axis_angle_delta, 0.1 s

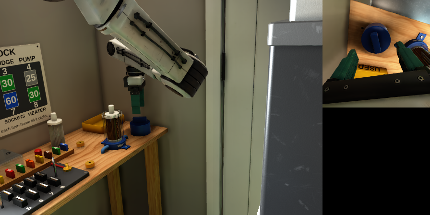R 507 -469 103, 2 1 -100, -39 92 0, 82. Base. Camera -60 367 405, 47 -83 -29, -88 -48 -5

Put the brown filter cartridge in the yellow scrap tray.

position: 0.1 0.5 5.4; rotation: 0.16 -0.43 -0.89 3.9; gripper: 6.3
base: 0.0 0.0 0.0
